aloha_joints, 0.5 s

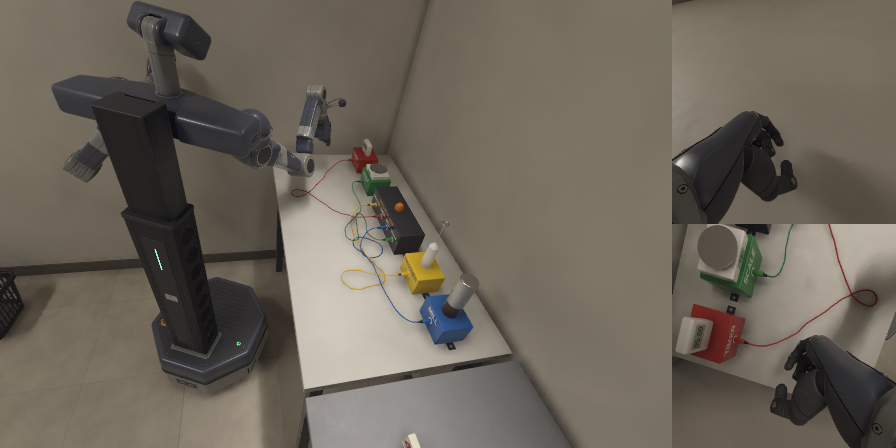R joints 20 60 -19 72 7 -114 170, 629 -339 165, 77 -9 -63, -63 -23 -74, 12, tips 18 28 106, 17 67 108, 6 43 74, -10 40 66, -21 39 59. L joints 97 45 -81 134 -18 -22 64, 475 289 384, 99 0 -17, -17 0 -99, 12, tips 17 -28 107, 17 -67 108, 6 -43 74, -10 -40 66, -22 -39 59. Torso joints 574. Base. Camera -741 -602 872, 74 9 -66, 23 -96 14
[1.685, 0.786, -1.421, 2.341, -0.322, -0.377, 1.117, 0.12, 0.017, -0.028, 0.107, 0.017, -0.067, 0.108, 0.006, -0.043, 0.074, -0.010, -0.040, 0.066, -0.022, -0.039, 0.059, 0.351, 1.046, -0.340, 1.250, 0.129, -1.989, 2.965, 0.12, 0.018, 0.028, 0.106, 0.017, 0.067, 0.108, 0.006, 0.043, 0.074, -0.010, 0.040, 0.066, -0.021, 0.039, 0.059, 0.574, 0.000, 0.000, 0.000]

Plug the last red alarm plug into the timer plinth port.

done
